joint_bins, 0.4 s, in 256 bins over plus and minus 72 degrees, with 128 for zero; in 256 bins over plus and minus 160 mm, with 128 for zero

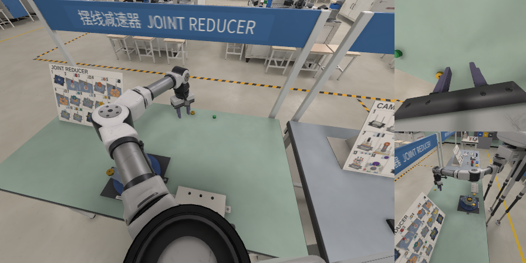R joints -33 94 98 72 84 83 -62, 863 -30 863, 0 0 -100, -40 92 0, 43. Torso joints 626. Base. Head -9 49. Camera 247 -12 1415, 65 -10 -75, -15 -99 0

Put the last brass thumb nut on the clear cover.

152 124 130 94 127 128 100 101 128 128 128 128 128 128
